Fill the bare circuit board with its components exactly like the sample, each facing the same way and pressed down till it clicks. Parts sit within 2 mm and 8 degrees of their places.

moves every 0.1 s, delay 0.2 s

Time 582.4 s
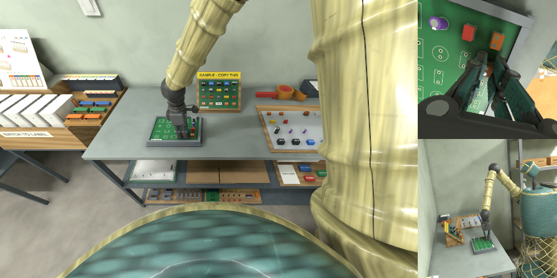C549 R471625368500600500499500400013e532476322

R500496500
Re505499501
R500497500
hold
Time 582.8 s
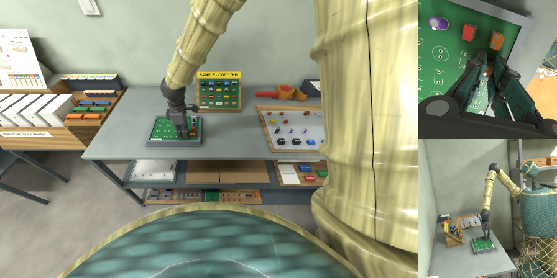C549 R471624368500600500499500400013e533475322

hold
hold
hold
R500501500
R500503499500500500510
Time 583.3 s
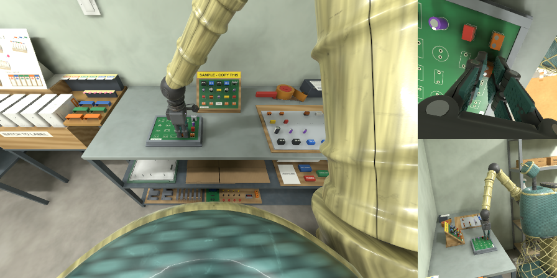C549 R471624368500600500499500400013e533475322

R500503499500500500506
hold
hold
R499499500
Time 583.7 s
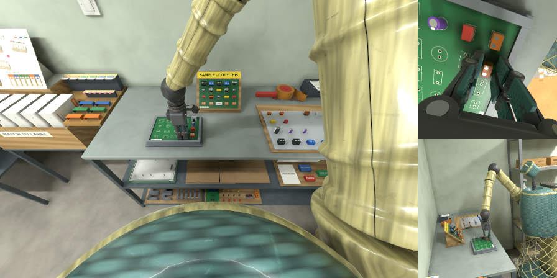C549 R471625367500600500499500400020e532476322

R499496500
R499492500
R500488500
R501484500
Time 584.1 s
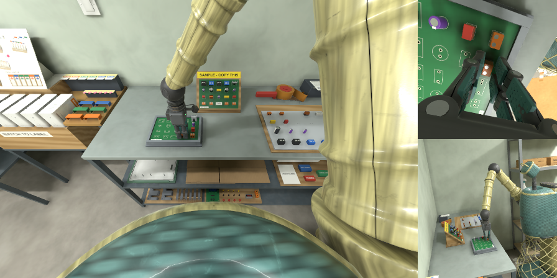C549 R471623367500600500499500400020e533475321

R504482500
R509481500500500500519
R517483499e521491493
R525486499e526491493
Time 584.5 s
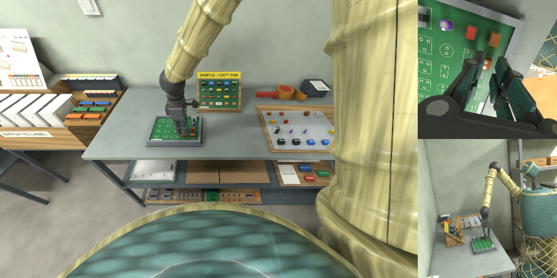C549 R473616367500600500499500400020e537471318

R535491498e529491493
R542495498e532492492
R548498497e535493492
R552500497e537493491
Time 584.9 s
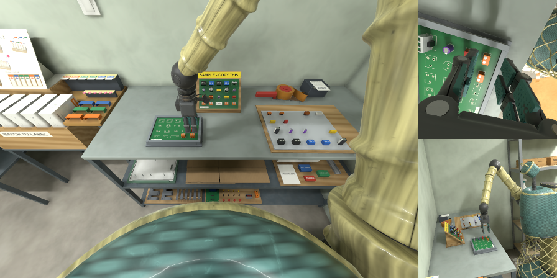C549 R487612367500600500499500400039e550467314

R554499497e538494490
R554499497e538495489
R554499497e538496487
R554499497e538497486
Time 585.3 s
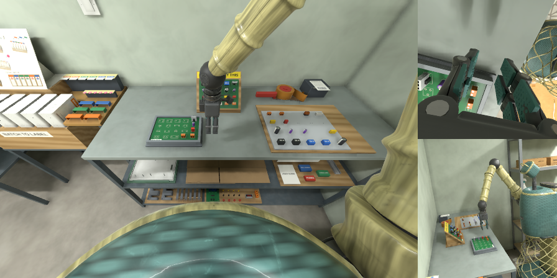C549 R511612365499600500500500400039e568465310

R554499497e537498485
R554498497e537499484
R554499497e537500483
R554499498500501499500e536501482
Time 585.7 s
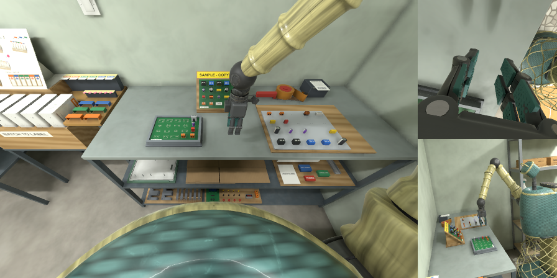C549 R531612364499600500500500400039e581464305

R554499497e536502481
R554498497e536503480
R555498497e535504479
R555499497e534506478
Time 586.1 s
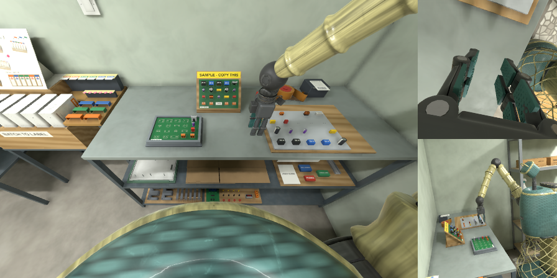C549 R555612362499600500499500400039e599465297

R554499498e532507477
R554498498e530508478
R554498497e530508477
R555498497e528509477
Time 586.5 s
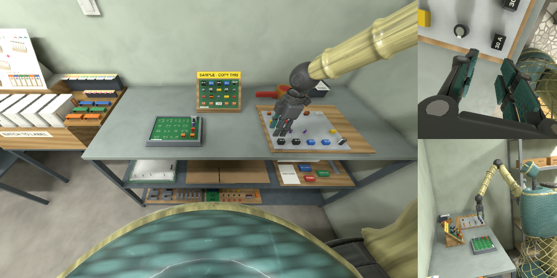C549 R582612361499600500499500400039e620470284

R555498497e526510477
R555498498e515504481
R553498497e490490491
R551497498e477483498
